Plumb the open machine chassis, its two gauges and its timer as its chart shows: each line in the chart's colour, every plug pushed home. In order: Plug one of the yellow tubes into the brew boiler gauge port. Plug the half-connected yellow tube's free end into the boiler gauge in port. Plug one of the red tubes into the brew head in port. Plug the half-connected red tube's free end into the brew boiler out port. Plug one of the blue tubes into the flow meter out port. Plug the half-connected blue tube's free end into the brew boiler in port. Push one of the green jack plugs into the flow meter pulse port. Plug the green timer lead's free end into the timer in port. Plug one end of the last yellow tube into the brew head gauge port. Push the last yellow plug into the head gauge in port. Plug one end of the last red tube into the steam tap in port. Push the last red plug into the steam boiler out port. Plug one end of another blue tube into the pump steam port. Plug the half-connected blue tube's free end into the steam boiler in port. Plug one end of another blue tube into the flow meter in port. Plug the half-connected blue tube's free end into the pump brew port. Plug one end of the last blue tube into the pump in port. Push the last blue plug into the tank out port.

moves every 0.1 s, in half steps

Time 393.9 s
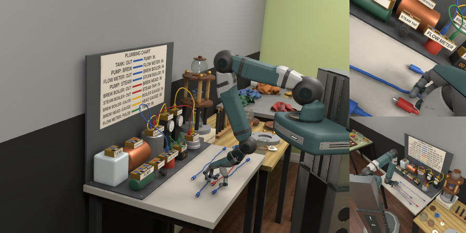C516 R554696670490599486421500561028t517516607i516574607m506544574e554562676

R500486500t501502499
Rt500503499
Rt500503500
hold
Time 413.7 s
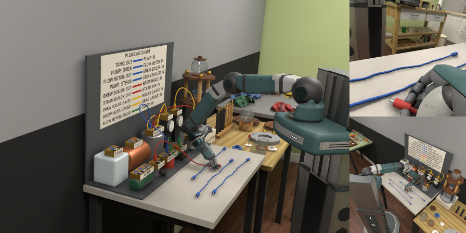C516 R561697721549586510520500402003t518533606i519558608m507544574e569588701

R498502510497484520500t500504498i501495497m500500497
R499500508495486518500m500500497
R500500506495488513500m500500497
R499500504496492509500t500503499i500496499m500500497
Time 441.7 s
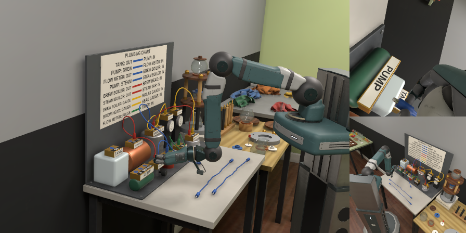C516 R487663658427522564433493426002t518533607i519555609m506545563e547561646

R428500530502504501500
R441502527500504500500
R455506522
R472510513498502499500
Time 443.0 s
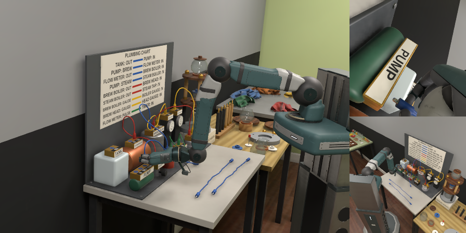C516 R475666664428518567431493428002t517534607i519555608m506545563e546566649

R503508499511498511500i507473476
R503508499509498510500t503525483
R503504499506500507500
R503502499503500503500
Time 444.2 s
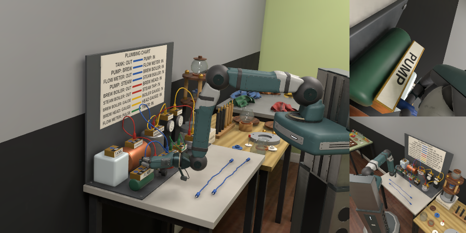C516 R475668664427510567432491427001t517534607i519555608m506545562e545574649

R503514503500500500500
R505518504
R505522504
R505526504
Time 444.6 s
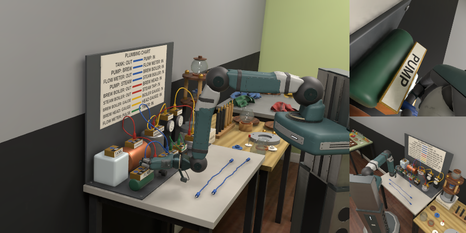C516 R475670664427509567432490427000t515535606i519556609m506545562e545576649

R507530505
R507532505501500498500t507524482i507473477
R507534505
R506528507
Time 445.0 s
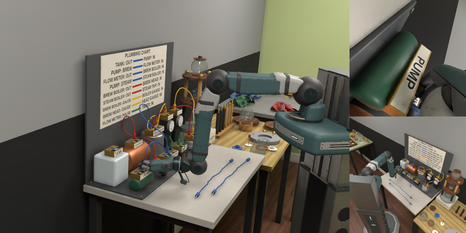C516 R476672665427509568432489428000t513537603i518558609m506545562e545579650

R507522505501500496500t508521486
R506522502
hold
R506520502
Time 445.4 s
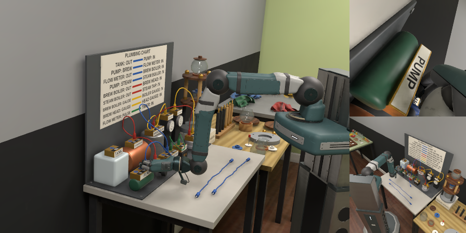C516 R476672665427509568432489428000t512538603i518558609m506545562e545579650

R502512501
R500504496
R498498495
R498494495501498498500
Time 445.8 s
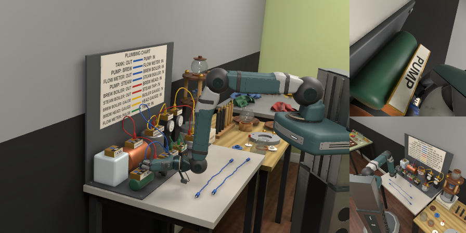C516 R476672665427510568432490428000t514537604i518557609m506545562e545578650

R498496495
R497496497
R499496497502500501500
R497496497
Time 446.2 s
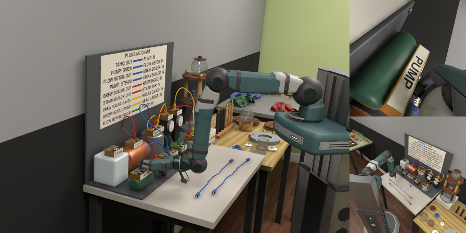C516 R475672665427510567432491427000t514536604i519557609m506545562e545577649

Rt505518489i505477484
R498498499t502507497i502491496
R498498499t500499500i500501500
Rt500497499i499503499
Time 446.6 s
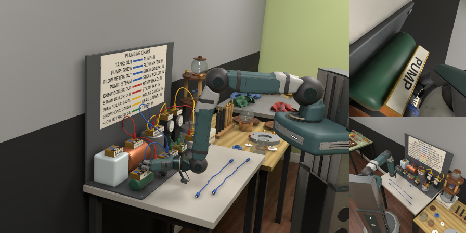C516 R476671664427510567432491427002t514534606i519558611m506545562e545577649

Rt500496499i498505499
Rt501490501i498511497m500499505
Rt503489502i499509498m500498507
Rt503493501i500505499m500499508
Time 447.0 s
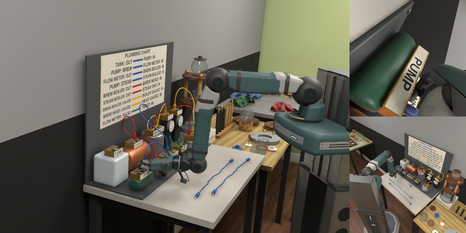C516 R475671664427510567432491427017t516523607i517568608m506543568e545577649

Rt502501500m500500506
R499500502t501504500i500499500m500500505
R502500501
R509496493500498500500
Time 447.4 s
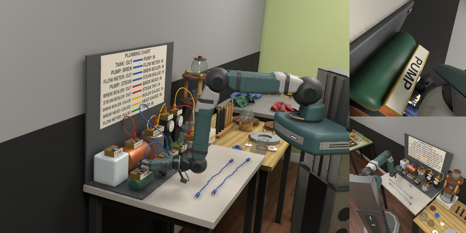C516 R475671664427510567432491427014t517526607i517567608m506543574e545577649

R521494484
R531492480500496500500
R539490481
R554484486501498498500
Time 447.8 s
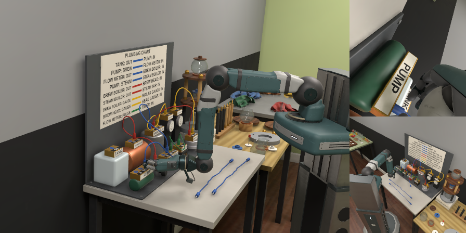C516 R482669660425510566434491426014t517527607i517567608m506543574e545574648

R572478491504500495500
R591474498508500486500
R602474509514502475500
R598476524521502463500
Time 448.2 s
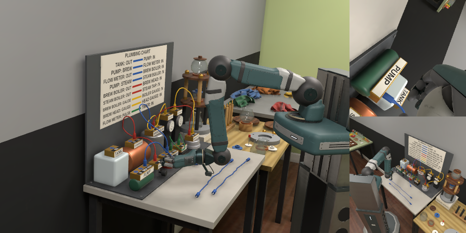C516 R501664660427515567433505426014t517527607i517567608m506543574e546565648

R589480536524504454500
R579484545524502447500
R571488549523502445500
R564490550520500443500
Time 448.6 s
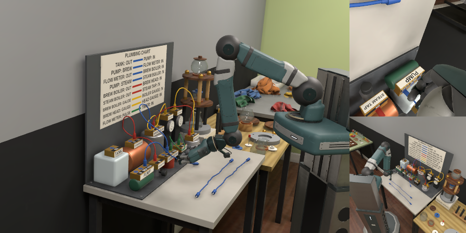C516 R517662668436529571441541430014t517527607i517567608m506543574e553546652

R564490552518498443500
R558492554514496441500
R552494554512494440500
R545498556508492439500
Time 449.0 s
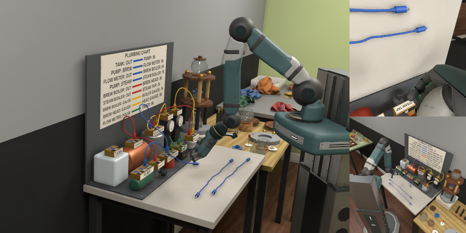C516 R529661678448546572467566433014t517527607i517567608m506543574e565529658

R537502559504490439500
R531506563498488439500
R524510565493486440500
R520512565488484442500
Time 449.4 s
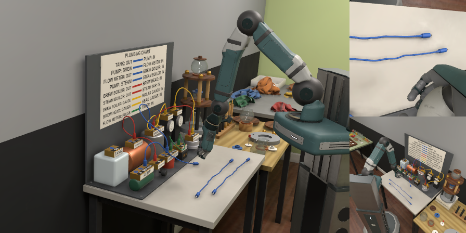C516 R536663690464566566503572430014t517527607i517567608m506543574e572522664

R516516566483484444500
R512518569478484447500
R510518568474482450500
R506520569469482452500
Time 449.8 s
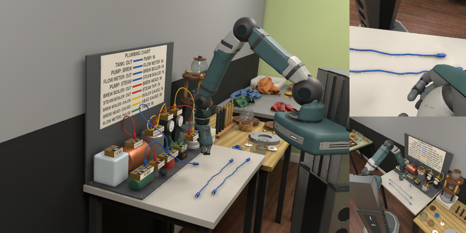C516 R540668703485585551536552423014t517527607i517567608m506543574e571529674

R500526566466482455500
R490538567463482458500
R478548562462484464500
R467554547473488477500
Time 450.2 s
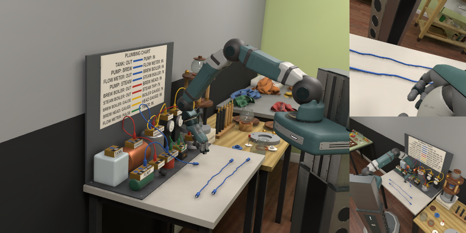C516 R538677716506596526556518419014t517527607i517567608m506543574e565552688

R459558529485492488500
R462558515495494496500
R474556507
R486542503500498500500
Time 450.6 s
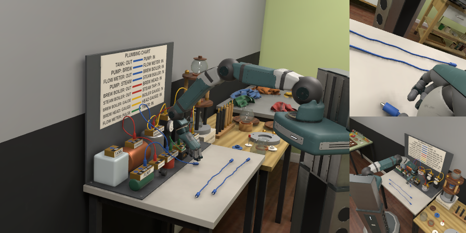C516 R532688719509597521560512421014t517527607i517567608m506543574e561573690

R493528502
R497514501
hold
R500500500
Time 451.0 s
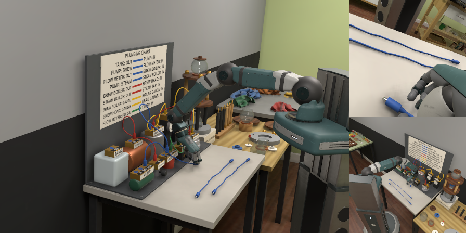C516 R532691719509597521560512421014t517527607i517567608m506543574e561577690

hold
hold
R509504505499502502500
R515510510
R515516512499502502500
